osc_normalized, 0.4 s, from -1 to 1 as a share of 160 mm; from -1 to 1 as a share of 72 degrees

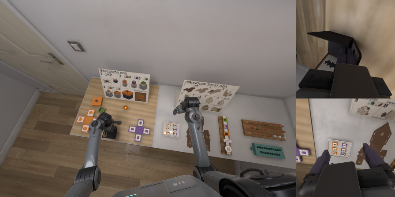R 359 -293 202, 0 0 -100, 0 -100 0, 94. L 357 276 43, -28 10 -95, 90 -33 -30, 6. Base. Camera 215 -11 989, 36 -7 -93, -20 -98 0

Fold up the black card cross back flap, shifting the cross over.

[0.000, 0.000, 0.000, 0.000, 0.000, 0.000, -1.00, 0.002, -0.002, 0.000, 0.001, 0.002, -0.001, 0.87, 0.000, 0.000, 0.000]
